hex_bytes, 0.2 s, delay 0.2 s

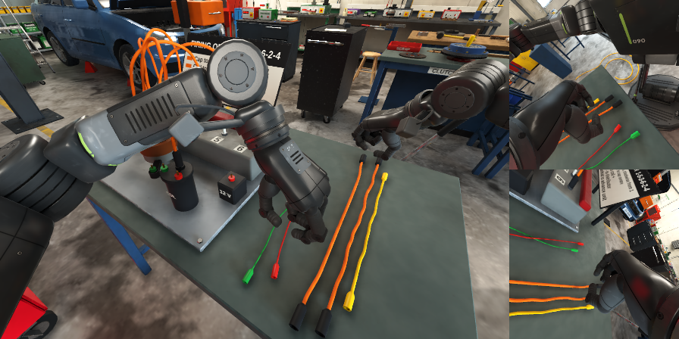R 286 307 430, 16 98 12, -54 -2 84, 8, tips 17 31 106, 18 63 108, 6 44 74, -10 40 66, -21 39 60. L 47 275 186, -4 100 -6, -79 0 62, 8, tips 18 -30 107, 18 -64 108, 6 -43 74, -10 -40 66, -21 -39 59. Base. Head 0 30. Camera 449, 0 64 77, 100 0 0

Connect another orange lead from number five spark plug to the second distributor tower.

6808929AA748624653EAF80080080080080080080080080080080080080080080075F70F9828339957B5E96800800800800800800800800800800800800800800800800800800800800
